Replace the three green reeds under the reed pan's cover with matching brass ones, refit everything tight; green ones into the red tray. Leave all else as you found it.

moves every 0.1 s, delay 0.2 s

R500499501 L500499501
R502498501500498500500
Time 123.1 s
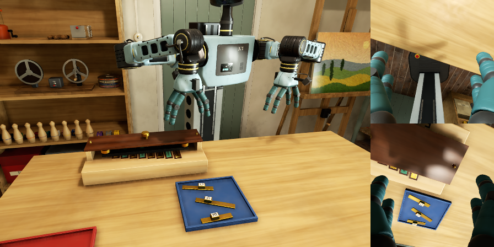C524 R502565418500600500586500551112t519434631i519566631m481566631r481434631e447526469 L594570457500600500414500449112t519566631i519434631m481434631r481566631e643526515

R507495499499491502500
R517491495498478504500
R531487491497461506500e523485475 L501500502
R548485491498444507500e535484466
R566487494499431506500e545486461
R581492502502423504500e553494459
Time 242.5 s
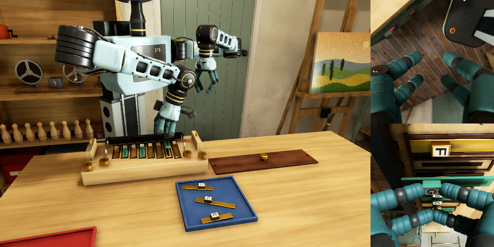C524 R478588424464593493519500402013t519485608i519515608m481505607r481495607e433513397 L522562487500600500408500540026t519521631i519479631m481479631r481520631e560526551

R474496458500480500500t500515487i500477476m500480477r500520478
R468497448500474500500
R464499442500471501500e447505498
R463499440499470501500
R462499439499469501500
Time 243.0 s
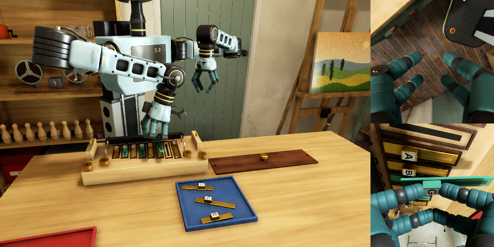C524 R470585409467593485542500409013t519486607i519514608m481505607r481496607e420514395 L522562487500600500408500540026t519521631i519479631m481479631r481520631e560526551

R462499439499469500500
R462500439499469500500
R462501439499469500500
R462502439498469501500
R462505439498469501500
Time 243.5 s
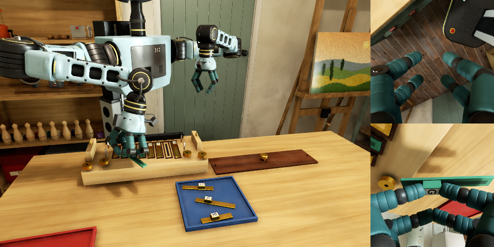C524 R456586383477593473576500435012t519486607i519514608m481505607r481496607e395520397 L521562487500600500408500540026t519521631i519479631m481479631r481520631e560526551

R463508439498470501500
R463513440498470500500
R463517440498470500500
R462519440498469500500
R463520441498469500500
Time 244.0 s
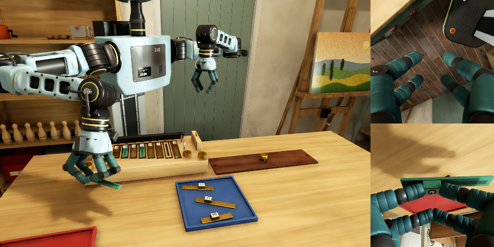C524 R441589357490593465596500473012t519486607i519514608m481505607r481496607e377530405 L521562487500600500408500540026t519521631i519479631m481479631r481520631e560526551

R465522444498471500500t500515489i500477475
R469525450498475500500
R477528463498481500500
R485529476498487500500
R492524488
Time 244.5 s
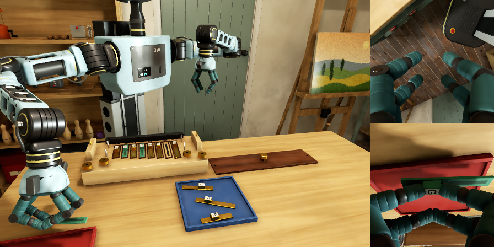C524 R428599334505593464599500513012t519486607i519514608m481505607r481496607e373533409 L521562487500600500408500540026t519521631i519479631m481479631r481520631e560526551

R497517495
R499508499
R500503501500500500500
Rt500513491i500480479m500482481r500517482
Rt500510493i500483484m500485485r500514486
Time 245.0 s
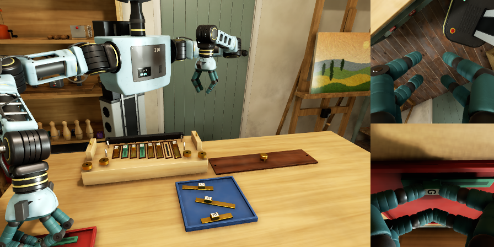C524 R425607329508593463598500521012t519485607i519514607m481505607r481496607e375532407 L521562487500600500408500540026t519521631i519479631m481479631r481520631e560526551

Rt500508496i500486488m500488489r500511490
Rt500506497i500488490m500490491r500509492
Rt500503498i500493495m500495496r500505496
R500499501t500501500i500499500m500499500r500501500
R500496501t500498500i500502500m500502500r500498500
R499492501t500496500i500504500m500504500r500497500
R500486501t500492500i500508500m500513500r500487500
R500478501t500492501i500508501m500513500r500486501
R501474504500502500500t500498501i500503501m500511501
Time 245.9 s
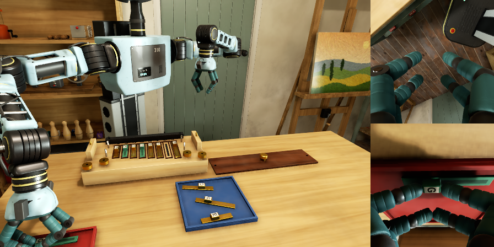C524 R425606329508593464598500521020t519481608i519518608m481509608r481492608e375532407 L521562487500600500408500540026t519521631i519479631m481479631r481520631e560526551

R502475507500505500500r500494501
R506476517500512500500r500497500
R511475530500519500500
R517474545500526500500m500501500r500499500
R522475557500530500500
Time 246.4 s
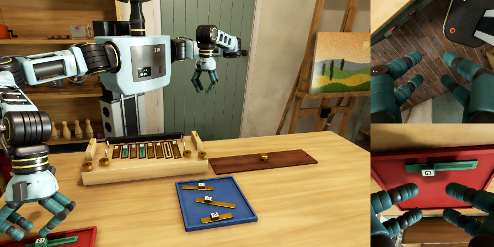C524 R427597332505593463599499513028t519478609i519522609m481521609r481479609e373533408 L521562487500600500408500540026t519521631i519479631m481479631r481520631e560526551

R525478564500532501500
R526480567500533501500
R526482567500533500500
R526482567501533500500
R526484568501533500500
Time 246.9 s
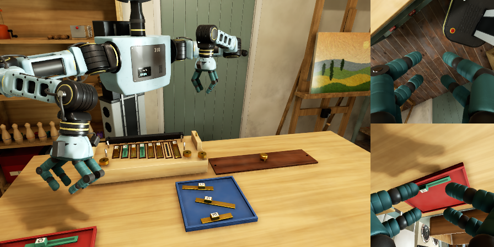C524 R435587356489593464596500471028t519478609i519522609m481522609r481478609e372533409 L521562487500600500408500540026t519521631i519479631m481479631r481520631e560526551

R526486569501533500500
R526491570501533500500
R526495570501534501500
R527498570501534501500e548480478
R526499570501534501500
